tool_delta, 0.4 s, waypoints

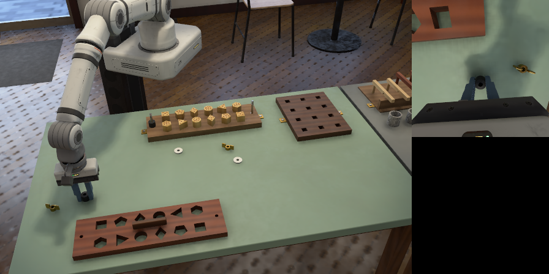R -387 847 817, 0 100 0, -99 0 -17, 22. Base. Camera 1642, -3 62 79, 100 4 0

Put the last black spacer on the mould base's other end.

R494485438500500500491 B500500500
